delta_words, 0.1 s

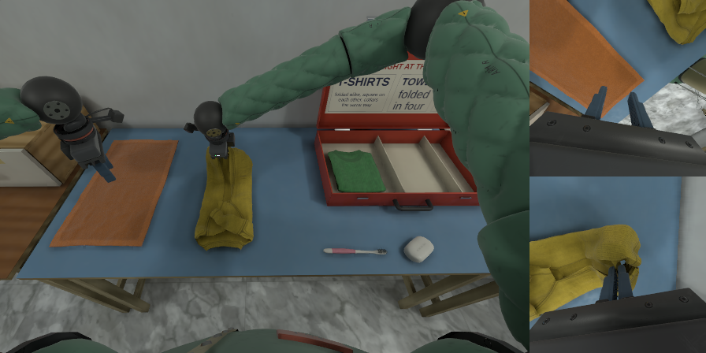R -135 555 564, 0 93 36, 0 -36 93, 4. L -410 460 397, -1 100 0, 50 0 -86, 38. Base. Head 0 50. Camera 683, 0 77 64, 100 0 0

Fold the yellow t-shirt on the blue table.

R right 1 up 11 near 27 tipaway 3 open 2 L right 0
